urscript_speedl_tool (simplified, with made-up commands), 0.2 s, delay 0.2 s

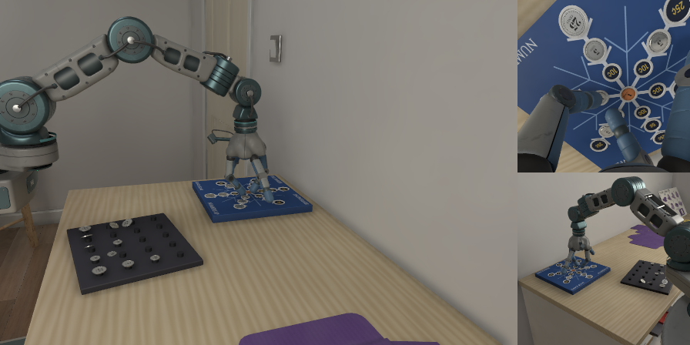R -20 358 1013, 5 100 3, 88 -6 46, 13, tips 0 -16 157, 124 0 138, 0 16 158, -123 0 138. Base. Camera 403, 1 29 96, 100 -3 0

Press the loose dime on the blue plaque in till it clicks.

speedl(in_tool([-0.001, -0.020, 0.039, 0.00, 0.00, 0.00]), a=5)
rq_move(234)
set_thumb([0.000, 0.000, 0.000])
set_index([0.000, 0.000, 0.000])
set_middle([0.000, 0.000, 0.000])
set_ring([0.000, 0.000, 0.000])
set_base([0.000, 0.000, 0.00])
